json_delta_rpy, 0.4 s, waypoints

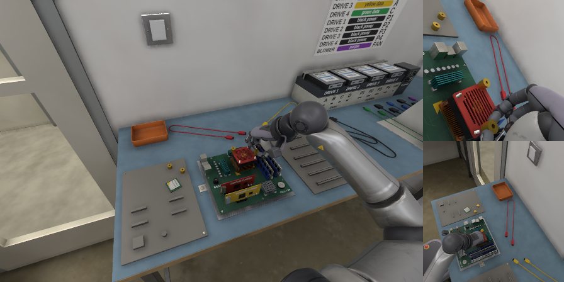R 394 -353 77, 0 0 -100, 99 10 0, 4, tips 15 27 90, 16 49 92, 5 37 53, -9 36 47. Base. Head -30 42. Camera 122 -44 477, 64 -37 -67, -50 -87 0

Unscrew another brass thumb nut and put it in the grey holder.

{"arm": {"position": {"x": 25.0, "y": 43.3, "z": 10.0}, "grip": 0.00, "thumb": {"thumb_x": 1.0, "thumb_y": 5.0, "thumb_z": -2.0}, "index": {"index_x": 1.2, "index_y": -7.8, "index_z": -4.9}, "middle": {"middle_x": 0.0, "middle_y": -0.5, "middle_z": 0.7}, "ring": {"ring_x": -0.3, "ring_y": 0.3, "ring_z": 0.1}}, "base": {"forward": 0.6, "left": 0.5, "turn_left": 0.0}, "head": {"pan": -0.1, "tilt": 0.0}}
